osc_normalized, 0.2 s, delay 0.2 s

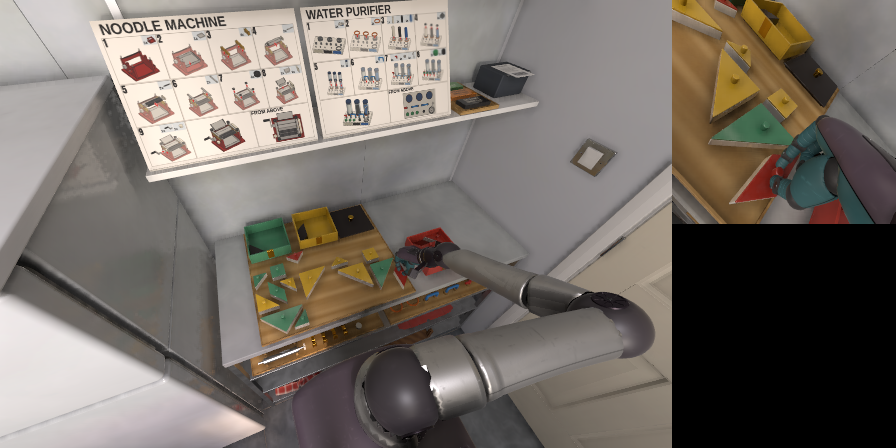R 421 -278 881, -1 1 -100, 96 27 0, 1, tips 15 35 124, 16 58 126, 6 44 69, -9 40 61, -21 40 55. Base. Camera 16 124 1697, 63 -23 -74, -34 -94 0

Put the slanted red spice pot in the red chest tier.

[0.056, -0.089, 0.066, -0.002, -0.001, -0.226, 1.00, 0.000, 0.000, 0.000, 0.000, 0.000, 0.000, 0.000, 0.000, 0.000, 0.000, 0.000, 0.000, 0.000, 0.000, 0.000, 0.000, 0.000, 0.000]
